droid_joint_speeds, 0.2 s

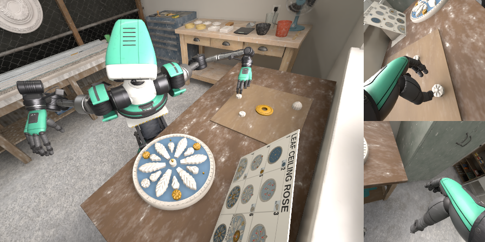R joints 112 129 -42 137 108 -95 33, 284 -414 1021, -2 2 -100, 93 -36 -2, 96, tips 15 -12 123, 21 106 124, 4 107 126, -12 107 121, -28 104 102. L joints 117 126 -82 94 122 -97 -73, 261 583 881, 0 0 -100, -67 74 0, 46, tips 15 -17 124, 24 -77 126, 6 -77 126, -10 -40 66, -22 -39 60. Torso joints 109. Base. Camera 930 -107 1486, -68 27 -68, 45 89 -10

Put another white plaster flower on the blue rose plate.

[0.00, 0.00, 0.00, 0.00, 0.00, 0.00, 0.00, 0.00, 0.000, 0.000, 0.000, 0.000, 0.000, 0.000, 0.000, 0.000, 0.000, 0.000, 0.000, 0.000, 0.000, 0.000, 0.000, 0.02, 0.12, -0.17, -0.06, -0.03, 0.02, -0.31, 0.52, 0.000, 0.000, 0.000, 0.000, 0.000, 0.000, 0.000, 0.000, 0.000, 0.000, 0.000, 0.000, 0.000, 0.000, 0.000, -0.001, 0.000, 0.000, 0.00]
